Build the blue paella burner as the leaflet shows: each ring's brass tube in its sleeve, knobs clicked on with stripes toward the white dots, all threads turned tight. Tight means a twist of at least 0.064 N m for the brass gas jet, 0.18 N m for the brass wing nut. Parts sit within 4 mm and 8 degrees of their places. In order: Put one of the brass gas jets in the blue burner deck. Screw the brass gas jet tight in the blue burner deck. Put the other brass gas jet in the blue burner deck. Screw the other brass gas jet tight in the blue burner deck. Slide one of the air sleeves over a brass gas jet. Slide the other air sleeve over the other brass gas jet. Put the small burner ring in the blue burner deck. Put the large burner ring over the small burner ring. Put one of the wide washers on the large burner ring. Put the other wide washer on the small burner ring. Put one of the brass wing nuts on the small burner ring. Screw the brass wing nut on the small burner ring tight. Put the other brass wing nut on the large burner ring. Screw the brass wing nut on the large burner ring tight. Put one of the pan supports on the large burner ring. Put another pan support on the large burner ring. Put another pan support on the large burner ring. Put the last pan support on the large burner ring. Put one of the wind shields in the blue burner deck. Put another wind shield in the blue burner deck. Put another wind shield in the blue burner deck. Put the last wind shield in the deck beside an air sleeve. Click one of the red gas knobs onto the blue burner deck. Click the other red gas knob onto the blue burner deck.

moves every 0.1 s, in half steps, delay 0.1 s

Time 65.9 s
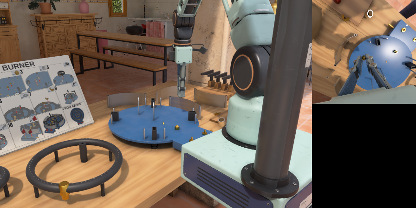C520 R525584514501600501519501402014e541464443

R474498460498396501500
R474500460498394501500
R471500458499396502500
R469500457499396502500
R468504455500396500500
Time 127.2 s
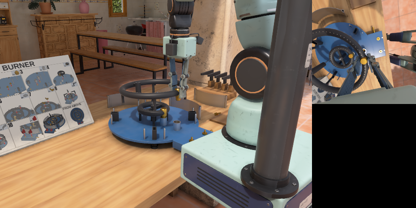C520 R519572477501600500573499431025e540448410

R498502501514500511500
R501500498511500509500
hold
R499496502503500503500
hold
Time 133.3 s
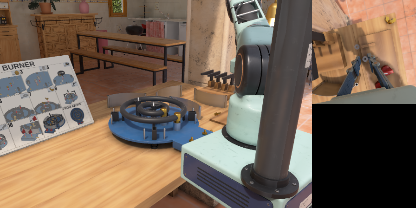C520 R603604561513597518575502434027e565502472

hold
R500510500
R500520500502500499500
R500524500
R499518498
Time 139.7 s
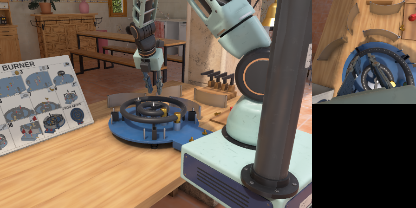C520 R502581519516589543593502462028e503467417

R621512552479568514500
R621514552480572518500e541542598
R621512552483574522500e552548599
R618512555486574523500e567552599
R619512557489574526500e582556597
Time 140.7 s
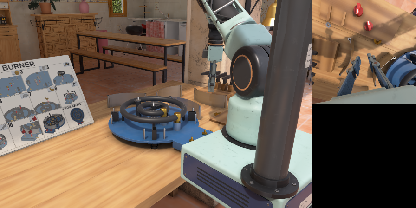C520 R569589552494600502474500403028e546497470

R613516567513568523500
R611522567514566521500
R611530567518564518500
R605540565519558515500
R583552555518550511500
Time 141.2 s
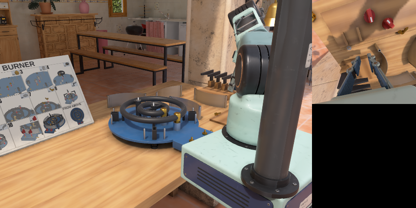C520 R596595568482596519427500431028e570513475

R555560540515538508500
R526550524511524503500
R510534512
R497516505
R499506502
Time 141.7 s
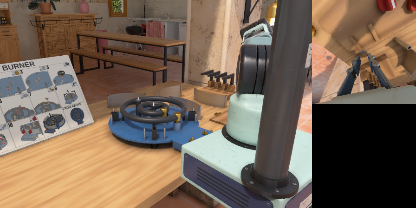C520 R606607575482593532413500451028e581526475

hold
hold
R498510501504500501500
R496518499507500502500
R498524499
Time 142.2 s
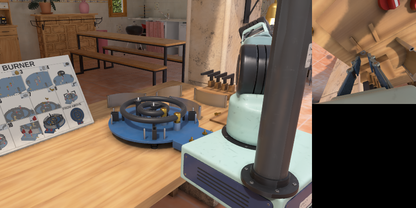C520 R606609575482592534413501451028e580525475

R500522500502500499500
hold
R500512500500500500490
R500512500500500500490
R500512500500500500490
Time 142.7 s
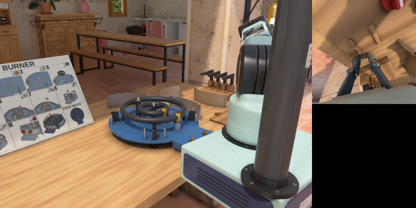C520 R606611575481591536413502451026e580524475

hold
R502510499498502499490
hold
R504510499499500498505
R503512497500500500508
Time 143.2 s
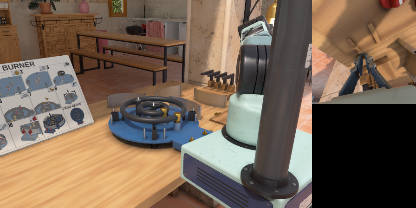C520 R605611575482591536413502451010e579524475

R503512497498500501500
hold
hold
hold
R503500495498500499508
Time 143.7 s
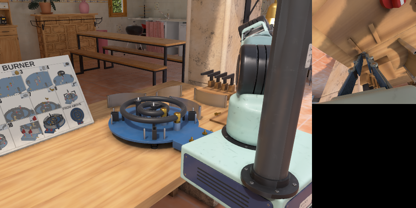C520 R606611575481591536413502451018e580524475

R503490495
R501482498
R498480501
R498488501
R500496500
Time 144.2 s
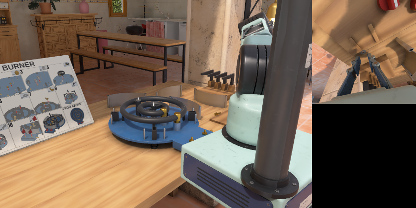C520 R606607575482592535413502451028e579521475

hold
hold
R496478495496518499500
R489456484489538497500e438440501
R471440458480564495500e394418500
R458442433472586496500
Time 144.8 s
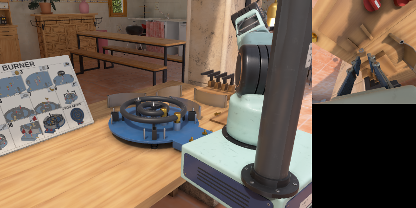C520 R604601572490594533405501469028e573515475

R447452420468598499500
R443466412466604504500
R445480412466604512500
R443486412470604517500e455496495
R444490414473604522500e468490491
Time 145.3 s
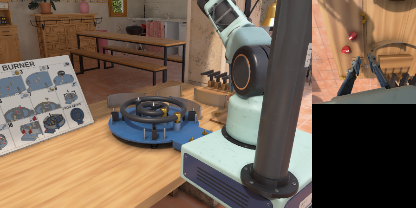C520 R589591548503600505424499565028e543500471

R440492415479604527500e473478485
R439492414484604532500e474460476
R439492414491602534500e473444466
R436492410498604536500e467428451
R434492409502602535500
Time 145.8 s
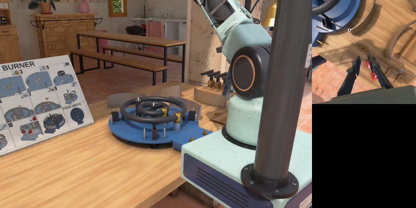C520 R573589524475597506512497599028e534487462

R440492417504586528500
R451494431506570521500
R467498451506548513500
R480498468502526508500e483476470
R492500486499510502500
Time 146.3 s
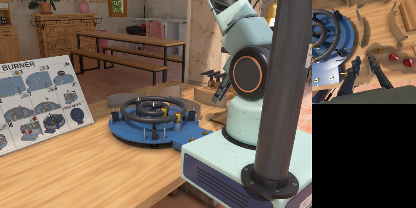C520 R562587508468590530565498576028e528471447

R497500497498502501500
hold
hold
hold
B501498500
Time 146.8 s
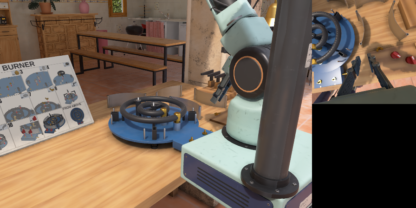C520 R562587508468590530566499575028e528471446

B502494500
R500502500 B503489500
B503485500
B504482500
B506478500
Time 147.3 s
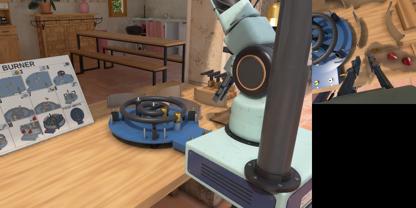C520 R566587512468590529565499576028e532471451

B507475500
B508472500
B508469501
B509467501
B509465500
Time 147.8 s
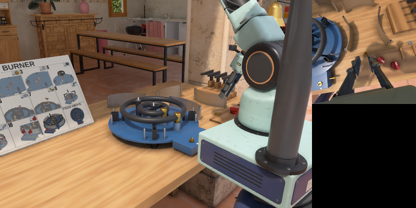C520 R575588526468590529565499576028e541471465

B510464500
B510462500
B510462500
B510462500
B510463500
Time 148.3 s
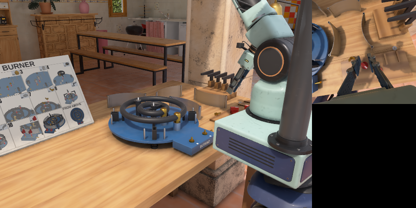C520 R588587543468590529565499576028e554471482

B510464501
B509465501
B509466500
B508469500
B508471500
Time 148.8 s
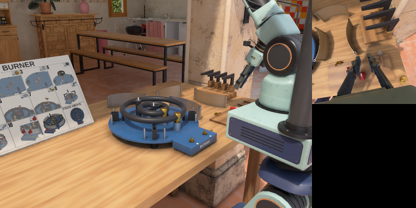C520 R599588559468590529565499576028e565471497

B507474500
B506478500
B505482500
B504485500
B503489500
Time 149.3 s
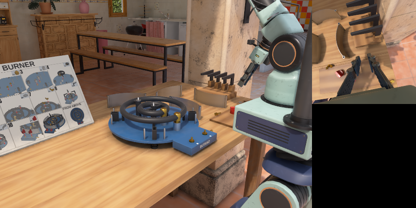C520 R606588568468590529565499576028e572471507

B502493500
hold
hold
hold
R500524506
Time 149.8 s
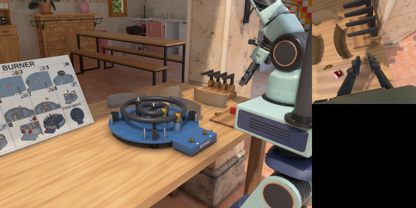C520 R607587570468590529565499576028e573471509

R498552513
R497574520
R495580520
R497566511e496548537
R499542504e494532523
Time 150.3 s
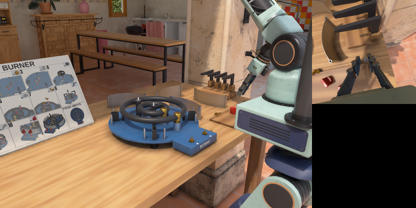C520 R606604574467590529565499576028e574480518

R500518500e498512509
hold
hold
hold
R500510500
R500522500
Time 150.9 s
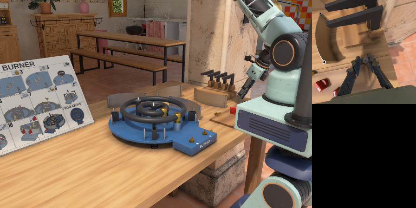C520 R606608574468590529565499576028e574485521

R501524502
R501518502
R500512500
R500512500499502498490
R500512500499502498490
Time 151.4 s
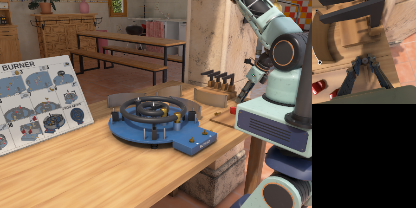C520 R606611574467590530565499576028e574487522

R500512500498500499490
hold
hold
hold
R502500501
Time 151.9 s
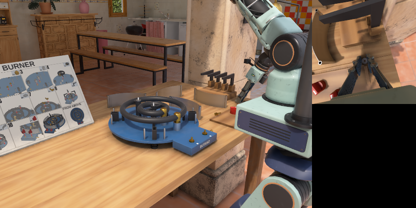C520 R606611574468590529565499576020e574487522

R502488501
R500480500
R499478498
R500488500
hold
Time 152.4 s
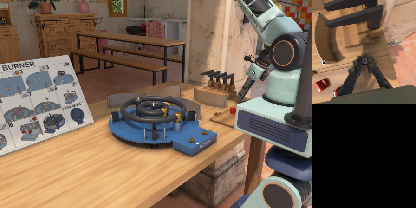C520 R606607574468590529565499576020e574484520

hold
R505490494
R513480488
R520480477502500501500
R524488474e510490497
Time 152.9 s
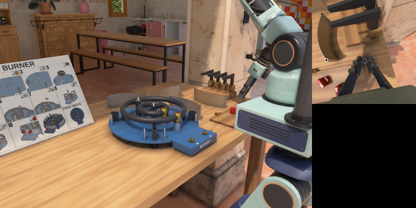C520 R609604571468590529565499576020e575481519

R517500480
R508512491
R503520497
R502522499499500498505
R500514500
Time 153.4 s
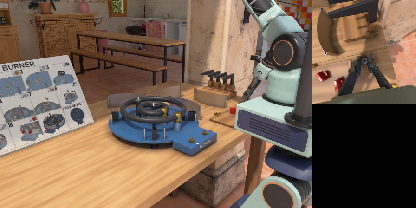C520 R612607568468590530565498576022e577483521

hold
hold
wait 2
R500500500501500502495
hold
hold
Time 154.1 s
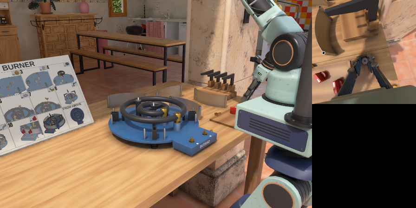C520 R611608569468590530565498576020e577483521

hold
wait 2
R498478499499498498500
R488454495499494498500
R458436483500486500500
R422434469501476502500e464444433
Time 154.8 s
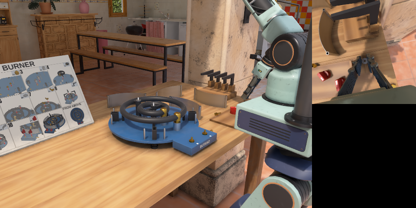C520 R610603568468590529564498577020e576480518

R398444457500472500500e455446424
R383458451498468501500e458452421
R379472448498466501500e465458425
R380480446498464501500e470464427
R378482440499464502500e477468430
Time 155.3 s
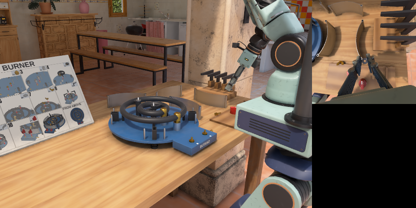C520 R580589555461590518539498592020e565464493

R380482437501464502500e482472430
R383484434501462502500e487474433
R384484432499462502500e492478438
R387484427498464501500e497480438
R391484426498466501500e500482442
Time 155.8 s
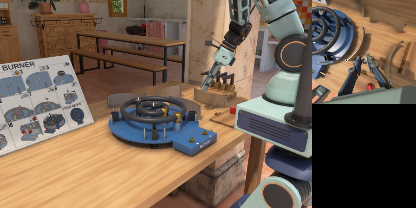C520 R548584537457590504505498600020e562457474

R392484423501466502500e501486448
R393484421501466502500e501488452
R394484416499468502500e497492455
R397486418499470502500e495496460
R399488417499470502500e489500464
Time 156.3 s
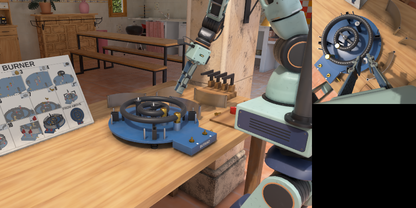C520 R521581517457590492477498597020e562454463

R402492420501474502500
R416498435500480500500
R438504451498484501500
R468514476
R490520493
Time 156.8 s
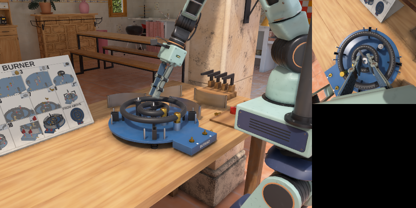C520 R498579497460590482456498590020e557456455

R500514500501500502500
hold
hold
R501500502
hold
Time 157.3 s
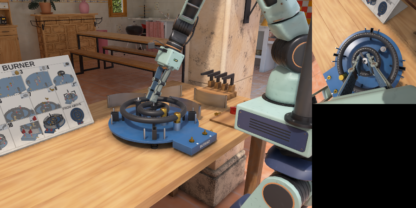C520 R496582496460590482455498589020e555457455

hold
R501500502
hold
hold
hold
R500506500498500499500
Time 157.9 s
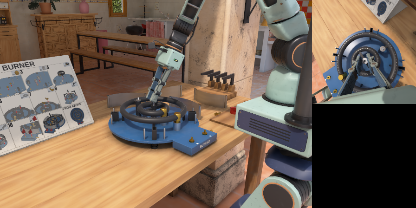C520 R496582497460590482455498590020e555457456

R500512500
R500516500498500499500
R500514500
hold
hold
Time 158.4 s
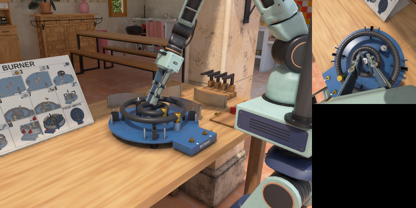C520 R496585497461590480455500589020e552459457

hold
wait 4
R501506498
R501510498500500500507
R500508500
R500504500
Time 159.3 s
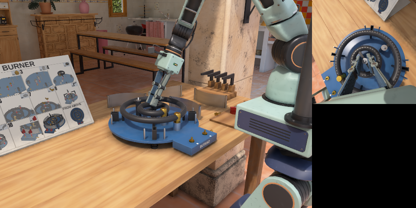C520 R496587497460590480456500590025e552459457

hold
hold
hold
R500482500500498500500
R505466503499496498522
R528466517503486495500e515490496
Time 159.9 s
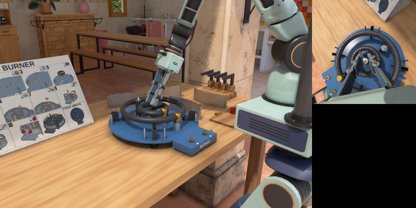C520 R497584497461590480455500589027e552459457

R554480536506474492500
R581494556509462487500
R602502570512452484500
R610506576514446483500
R610508578518442484500e491512532
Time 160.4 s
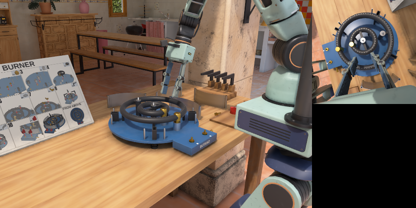C520 R516581510477595478428499570049e555458461

R611508580521438486500
R610508576523436487500
R612508578526434488500
R614508575529432492500
R614508571530432495500
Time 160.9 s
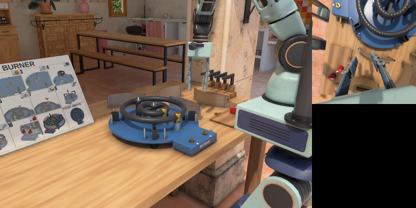C520 R546583532498600492402500518049e556458469

R615506566531430499500
R608506556528434502500e571476521
R601506547524438505500
R589504541523444506500
R576502532519454507500
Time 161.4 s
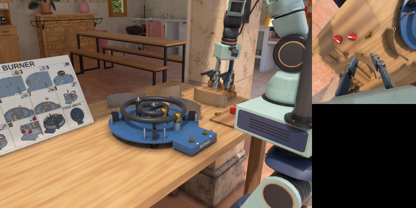C520 R576585548493599515409500458049e575452476

R565502523514460506500
R561504522512462507500
R566504520514460511500
R580504523513452515500
R590504522513448517500
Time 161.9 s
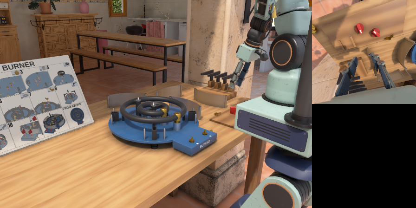C520 R594586554478595522432501426049e592451484

R603506524514442519500
R617506524513434523500
R630506523510432526500e600580600
R632508518507434525500e607598594
R622520512503438524500
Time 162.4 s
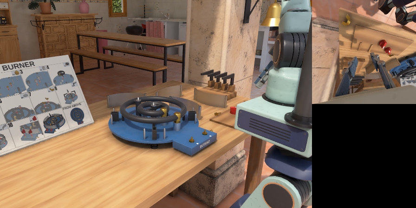C520 R626587560449585508484500401049e614464506

R611538509500442523500
R580558504499452519500
R547572497498462515500
R519566494498474509500
R506546498499488502500
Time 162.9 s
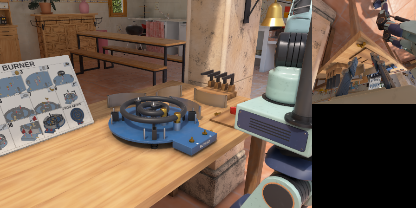C520 R647600561436574480530500405049e640497523

R498524501
hold
hold
hold
R501514502500500500500
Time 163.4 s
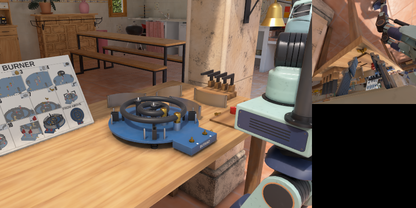C520 R647605561436574478533500406049e641503525

R501528502501498502500
R501530502
R500524500
R500514500500500500500
R500504500498500501481
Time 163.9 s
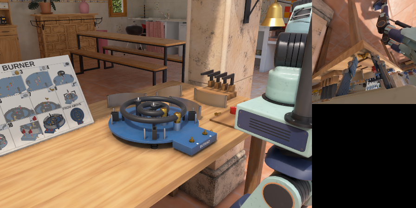C520 R648611562436573477534500406049e643508526

hold
R500500500500500500500
hold
hold
hold
R500500500500500500494
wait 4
R499478498e490486501
